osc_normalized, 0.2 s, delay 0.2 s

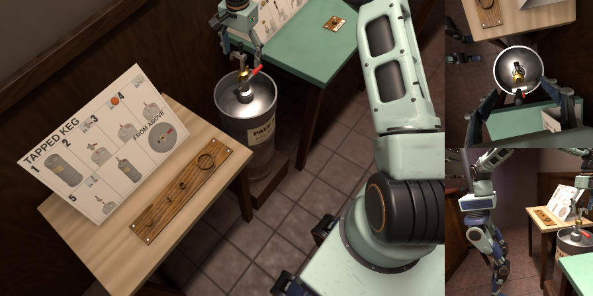R 605 -271 200, 1 1 -100, 100 9 1, 105. Base. Camera 103 259 894, 41 -30 -86, -74 -66 -12

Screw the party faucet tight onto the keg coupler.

[0.004, -0.003, -0.001, -0.005, -0.017, 0.624, 0.06, 0.000, 0.000, 0.000]
